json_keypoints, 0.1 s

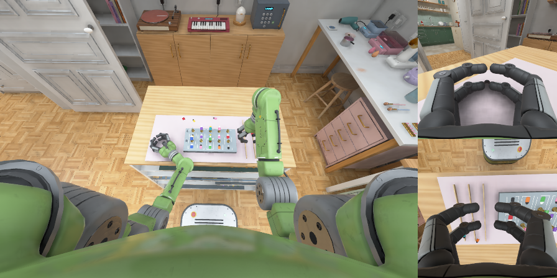R 452 -189 151, -8 0 -100, 0 100 0, 23, tips 18 -20 130, 18 20 130, -18 19 131, -18 -19 131. L 511 317 39, 66 74 -7, 75 -67 0, 3, tips 19 11 130, 18 -8 129, -18 -12 131, -18 11 131. Base. Camera 98 1 788, 48 1 -87, 2 -100 0
{"right": {"points": [461.8, -189.2, 270.5, 452.1, -210.6, 150.9, 452.2, -167.4, 151.0], "thumb": [18.4, -19.7, 130.5], "index": [18.4, 19.6, 130.4], "middle": [-18.4, 19.0, 130.9], "ring": [-18.4, -19.3, 131.0]}, "left": {"points": [431.7, 227.4, 46.8, 520.0, 309.0, 38.7, 502.7, 324.5, 38.8], "thumb": [18.8, 10.9, 129.7], "index": [18.4, -8.4, 129.5], "middle": [-18.4, -11.6, 130.9], "ring": [-18.4, 10.9, 131.0]}, "base": [0.0, 0.0, 0.000]}

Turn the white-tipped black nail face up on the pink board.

{"right": {"points": [461.8, -189.1, 270.5, 452.1, -210.6, 150.9, 452.1, -167.3, 151.0], "thumb": [18.4, -19.2, 130.6], "index": [18.4, 19.3, 130.4], "middle": [-18.4, 19.1, 130.8], "ring": [-18.4, -19.4, 130.9]}, "left": {"points": [429.6, 225.3, 46.2, 517.9, 307.0, 38.0, 500.6, 322.4, 38.1], "thumb": [18.9, 11.8, 129.8], "index": [18.4, -8.7, 129.5], "middle": [-18.4, -8.5, 129.1], "ring": [-18.4, 7.2, 129.2]}, "base": [0.0, 0.2, 0.000]}
